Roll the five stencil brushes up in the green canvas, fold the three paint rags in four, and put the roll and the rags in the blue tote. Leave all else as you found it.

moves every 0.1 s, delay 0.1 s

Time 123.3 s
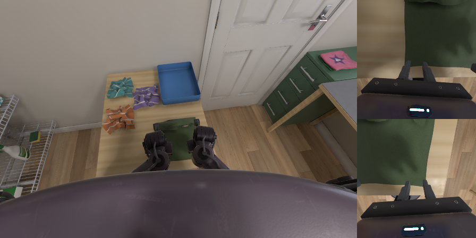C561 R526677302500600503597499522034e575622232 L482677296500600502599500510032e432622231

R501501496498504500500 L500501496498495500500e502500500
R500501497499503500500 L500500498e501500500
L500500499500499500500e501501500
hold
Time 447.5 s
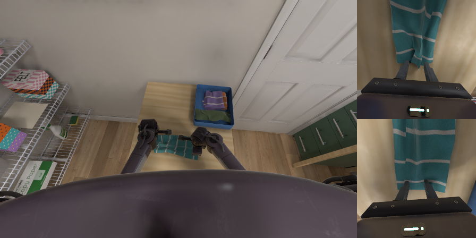C561 R527707312500600500509500600040e570623240 L470702321500600500491500400040e452623236

L501504499
hold
hold
hold
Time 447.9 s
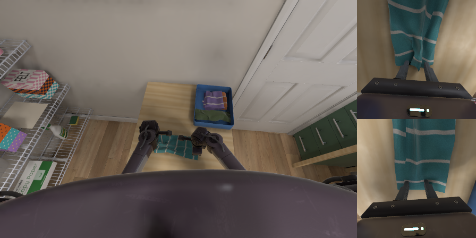C561 R527707312500600500509500600040e570623240 L470703321500600500491500400040e453623236

hold
hold
L501499499
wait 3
L500499500500500500496
hold
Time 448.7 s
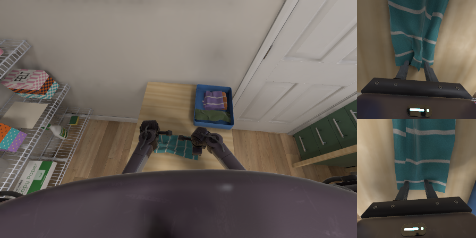C561 R527707312500600500509500600040e570623240 L470703321500600500491500400040e453623236

hold
hold
L500500499500500500496
hold
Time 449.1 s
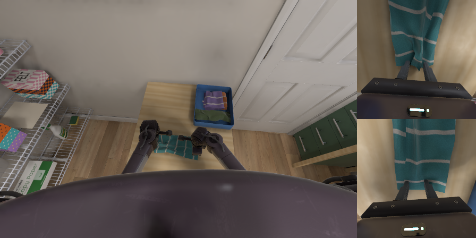C561 R527707312500600500509500600040e570623240 L470703321500600500491500400032e453623236

L499499499500500500496
hold
L500499499500500500496
hold
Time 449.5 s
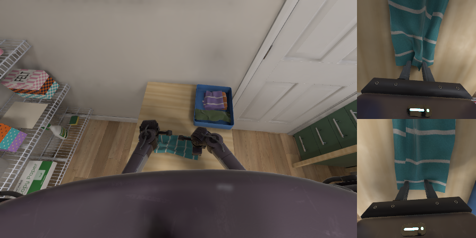C561 R527707312500600500509500600040e570623240 L470703321500600500491500400024e453623236

L500500499500500500496
hold
L500499500500500500496
hold
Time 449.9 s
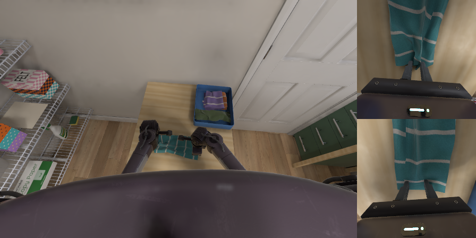C561 R527707312500600500509500600040e570623240 L470703321500600499491499400016e453623236

L500500499500500500496
hold
L500499499500500500497
L500499499
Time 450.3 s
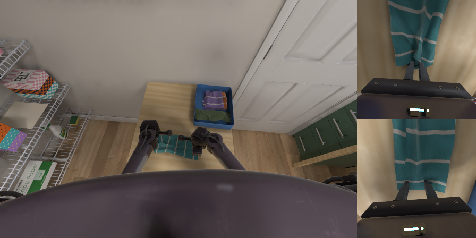C561 R527707312500600500509500600040e570623240 L470703321500600499491499400009e453623236

L500499499501500500497
hold
L499500499500500500497
hold
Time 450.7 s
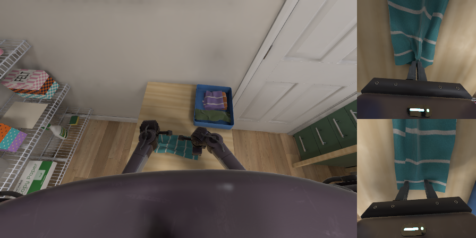C561 R527707312500600500509500600040e570623240 L470703321500600500491500400002e453623236

hold
hold
hold
L500499499500500500506
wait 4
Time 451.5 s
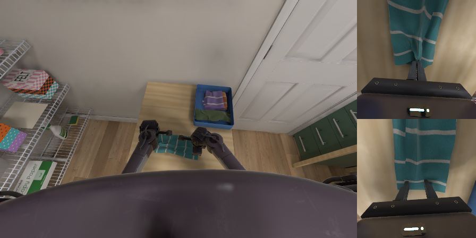C561 R527707312500600500509500600040e570623240 L470703321500600500491500400002e453623236

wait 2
L500498499500500500492
L500495499
L499492498
L498491497
